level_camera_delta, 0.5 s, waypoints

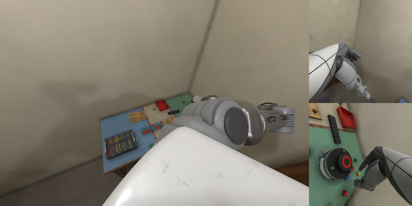R 383 714 638, 32 88 36, -74 0 68, 17, tips 15 27 134, 16 74 135, 7 47 80, -11 43 71. L -417 65 -308, -13 67 73, 99 11 7, 104, tips 9 10 133, 25 -112 135, 7 -113 135, -11 -113 131. Base. Head -58 47. Camera 823, 0 74 68, 100 0 0

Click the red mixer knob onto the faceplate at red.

R575549535506478494499t500500500i500500500m500500500r500500500 L500500501500500500500 B500500500
